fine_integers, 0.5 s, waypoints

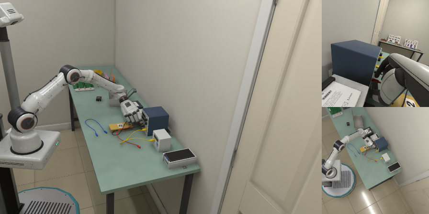R 677 374 40, 46 -7 -89, 36 -90 25, 4, tips 24 48 155, 25 85 157, 9 62 96, -14 59 83, -31 55 80. Base. Camera 762 -1201 962, 3 90 -44, 100 1 9
67737,37420,3957,28276,6263,6659,438,2364,4789,15459,2515,8522,15674,943,6193,9594,-1387,5910,8279,-3092,5452,7974,0,0,0

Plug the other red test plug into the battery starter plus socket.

66184,36870,5445,28517,6234,6686,986,2378,4409,15459,2425,8921,15675,845,6079,10339,-1370,5573,9185,-2953,5529,8424,7,-2,-1
